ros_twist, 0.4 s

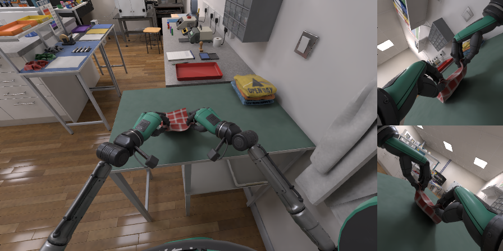R 495 -81 997, 53 36 -77, 63 44 64, 0, tips 16 43 123, 22 55 125, 4 54 124, -13 49 122, -28 51 109. L 495 21 1001, 53 -37 -76, -62 44 -64, 0, tips 16 -42 123, 22 -57 125, 5 -56 125, -13 -51 122, -28 -54 109. Base. Head -8 45. Camera 92 -11 1423, 68 -10 -73, -14 -99 0

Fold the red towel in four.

right_twist: {linear: {x: -0.069, y: -0.001, z: -0.045}, angular: {x: 0.00, y: 0.00, z: 0.00}}
right_gripper: {position: 0.000}
right_thumb: {thumb_x: 0.000, thumb_y: 0.000, thumb_z: 0.000}
right_index: {index_x: 0.000, index_y: 0.000, index_z: 0.000}
right_middle: {middle_x: 0.000, middle_y: 0.000, middle_z: 0.000}
right_ring: {ring_x: 0.000, ring_y: 0.000, ring_z: 0.000}
right_little: {little_x: 0.000, little_y: 0.000, little_z: 0.000}
left_twist: {linear: {x: -0.067, y: 0.002, z: -0.045}, angular: {x: 0.00, y: 0.00, z: 0.00}}
left_gripper: {position: 0.000}
left_thumb: {thumb_x: 0.000, thumb_y: 0.000, thumb_z: 0.000}
left_index: {index_x: 0.000, index_y: 0.000, index_z: 0.000}
left_middle: {middle_x: 0.000, middle_y: 0.000, middle_z: 0.000}
left_ring: {ring_x: 0.000, ring_y: 0.000, ring_z: 0.000}
left_little: {little_x: 0.000, little_y: 0.000, little_z: 0.000}
cmd_vel: {linear: {x: 0.000, y: 0.000}, angular: {z: 0.000}}
head: {pan: 0.00, tilt: 0.00}
